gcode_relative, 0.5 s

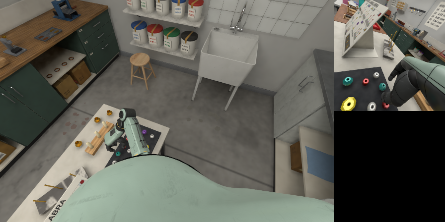R 497 155 79, -16 -1 -99, -5 100 0, 24, tips 19 26 149, 20 86 150, 8 53 90, -14 49 79. Base. Camera 97 -23 953, 53 -18 -83, -32 -95 0

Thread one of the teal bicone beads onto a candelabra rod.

G91 G1 X-6.0 Y15.8 Z-30.0 A0.0 B0.0 C0.0 S24.5
